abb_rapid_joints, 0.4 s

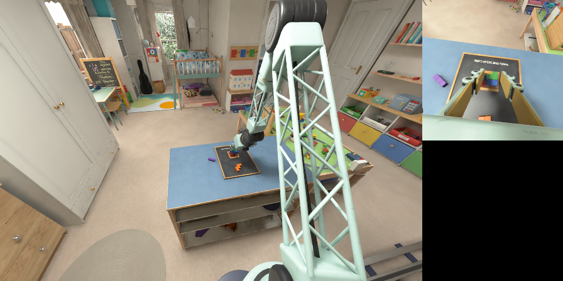R joints 14 46 124 -18 -28 6, 841 -156 98, 61 0 -79, -1 -100 -1, 52. Torso joints 154. Camera 64 193 817, 77 -15 -62, -19 -98 0
MoveAbsJ [14.3,46.1,124.0,-18.3,-28.1,5.6], vmax, fine, tool0;
g_MoveTo 51.8;
Set_torso [154.3];

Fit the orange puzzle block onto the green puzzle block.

MoveAbsJ [8.4,42.9,131.6,5.9,-33.3,3.3], vmax, fine, tool0;
g_MoveTo 54.8;
